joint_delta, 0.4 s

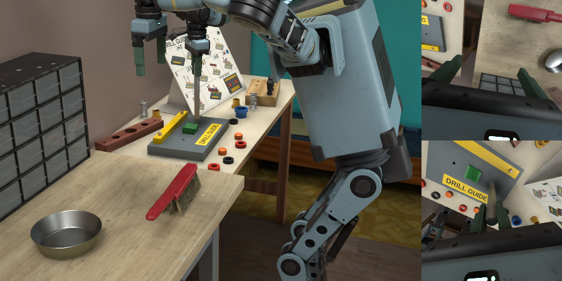R joints 114 24 -89 95 93 -92 -153, 491 -77 235, 1 0 -100, 70 -72 1, 19. L joints 9 122 23 101 122 -91 22, 408 437 405, 0 0 -100, 0 100 0, 110. Torso joints 454. Base. Camera -208 1658 786, 32 -86 -40, -94 -35 0

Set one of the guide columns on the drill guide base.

R490500498497496507496490 B500500500
